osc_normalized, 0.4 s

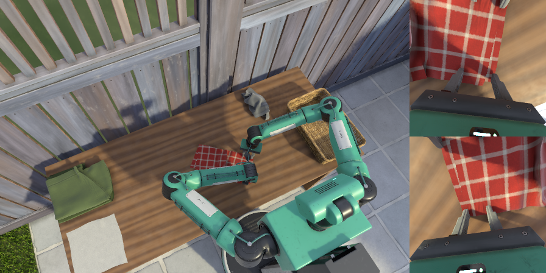R 509 -54 817, -12 10 -99, 64 76 0, 38. L 396 32 818, 11 -8 -99, -64 -77 -1, 61. Base. Camera 75 438 2326, 39 -19 -90, -43 -90 1

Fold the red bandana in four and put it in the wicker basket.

[-0.002, -0.001, -0.031, 0.000, 0.000, 0.000, 0.31, 0.002, -0.001, -0.029, 0.000, 0.001, -0.007, -0.11, 0.000, 0.000, 0.000]
